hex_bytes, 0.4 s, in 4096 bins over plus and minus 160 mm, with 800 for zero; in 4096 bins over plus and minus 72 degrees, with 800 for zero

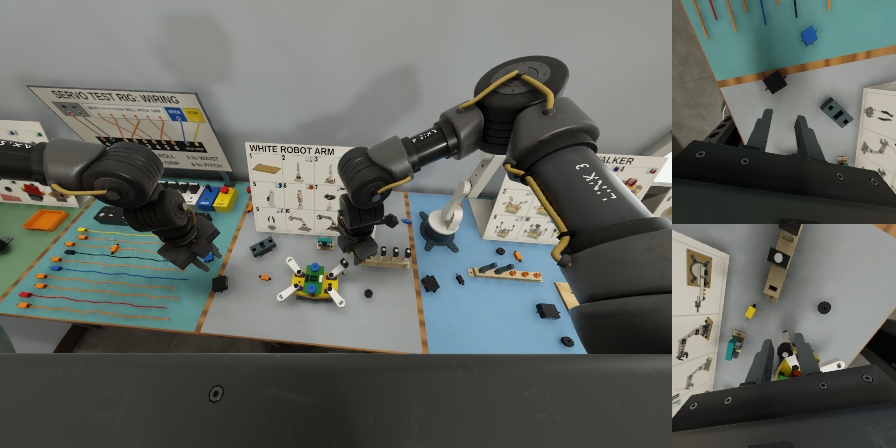R 50 556 284, 0 100 1, 49 1 -87, 30. L -325 530 256, 1 100 0, 48 0 88, 32. Base. Head 0 55. Camera 1475, 0 82 57, 100 0 0

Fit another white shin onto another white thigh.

BDA85582C80280BAFCBA7800800800800800800B4A800800800800800
